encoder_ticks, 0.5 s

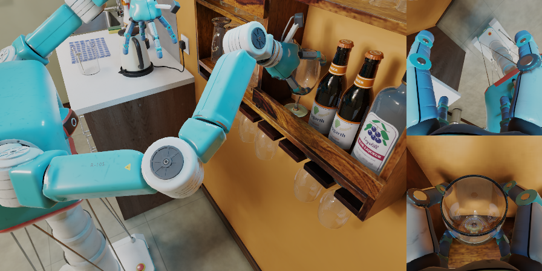R joints 84 54 -42 73 -126 69 -12, 712 -321 1284, 86 1 -51, -36 -71 -61, 86, tips 0 -47 123, 46 0 123, 0 52 123, -52 0 123. L joints 122 21 -62 55 112 -115 159, 418 -15 1307, 0 0 -100, 0 -100 0, 126, tips 0 73 123, 73 0 123, 0 -73 123, -73 0 123. Torso joints 478. Camera 209 -775 1612, 33 69 -64, 89 -46 -4
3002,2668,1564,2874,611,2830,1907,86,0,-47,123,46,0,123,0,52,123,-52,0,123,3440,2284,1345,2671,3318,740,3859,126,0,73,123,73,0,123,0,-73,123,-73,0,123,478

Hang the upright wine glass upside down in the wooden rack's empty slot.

2954,2747,1594,3044,559,2818,1999,71,0,-34,122,23,0,119,0,30,121,-29,0,121,3439,2284,1345,2672,3318,740,3859,126,0,73,123,73,0,123,0,-73,123,-73,0,123,478
